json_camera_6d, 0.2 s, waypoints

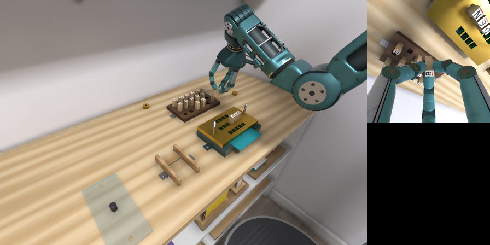R 135 -133 700, -25 73 63, -60 40 -70, 13, tips 0 -14 152, 14 8 152, -12 7 152. Base. Camera 1261, 2 -78 -63
{"arm": {"position": [0.135, -0.133, 0.700], "rotation": [0.763, 0.550, -0.340, -0.597, 0.397, -0.697], "gripper": 0.013, "thumb": [0.000, -0.014, 0.152], "index": [0.014, 0.008, 0.152], "middle": [-0.012, 0.007, 0.152]}, "base": [0.000, 0.000, 0.000]}

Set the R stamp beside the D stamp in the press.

{"arm": {"position": [0.147, -0.098, 0.660], "rotation": [0.935, 0.345, -0.079, -0.257, 0.508, -0.822], "gripper": 0.000, "thumb": [0.000, -0.008, 0.150], "index": [0.005, 0.003, 0.148], "middle": [-0.005, 0.003, 0.148]}, "base": [0.000, 0.000, 0.000]}
